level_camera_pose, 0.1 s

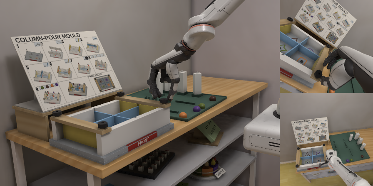R 81 293 1180, -5 100 3, -75 -6 66, 38, tips 20 39 176, 34 98 178, 9 98 178, -14 58 93, -31 55 84. Base. Camera 426, -1 23 97, 100 4 0
R520573545495600503425494566038t500500500i500500500m500500500r500500500l500500500 B500500500

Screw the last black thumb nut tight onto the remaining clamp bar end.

R520574539498600502425497566042t501496501l501500500
